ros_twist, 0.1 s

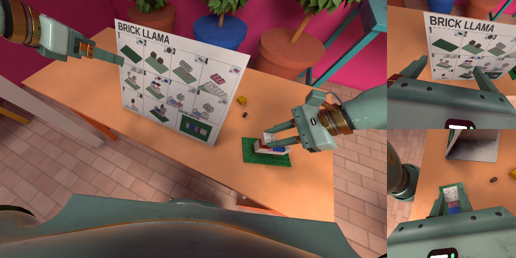R 384 -208 103, 1 57 -82, 100 -1 1, 31. L 519 273 251, 61 -35 -71, -50 -86 0, 110. Base. Camera 205 6 453, 47 4 -88, 9 -100 0

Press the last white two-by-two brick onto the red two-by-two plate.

right_twist: {linear: {x: -0.010, y: -0.001, z: -0.002}, angular: {x: 0.00, y: 0.00, z: 0.00}}
right_gripper: {position: 0.000}
left_twist: {linear: {x: 0.000, y: 0.000, z: 0.000}, angular: {x: 0.00, y: 0.00, z: 0.00}}
left_gripper: {position: 0.110}
cmd_vel: {linear: {x: 0.000, y: 0.000}, angular: {z: 0.00}}
